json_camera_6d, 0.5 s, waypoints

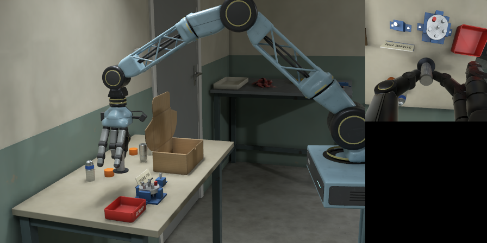R -222 118 1599, 1 98 20, -25 20 -95, 21, tips 0 -23 175, 30 102 174, 0 21 178, -30 99 175. Camera 641, -3 -97 -24
{"arm": {"position": [-0.222, 0.118, 1.599], "rotation": [0.968, 0.040, -0.247, -0.250, 0.198, -0.948], "gripper": 0.021, "thumb": [0.000, -0.023, 0.175], "index": [0.030, 0.102, 0.174], "middle": [0.000, 0.021, 0.178], "ring": [-0.030, 0.099, 0.175]}}

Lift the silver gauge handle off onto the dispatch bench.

{"arm": {"position": [-0.234, 0.184, 1.623], "rotation": [0.901, 0.081, -0.425, -0.433, 0.184, -0.882], "gripper": 0.006, "thumb": [0.000, 0.002, 0.164], "index": [0.030, 0.109, 0.169], "middle": [0.000, -0.018, 0.158], "ring": [-0.030, 0.099, 0.175]}}
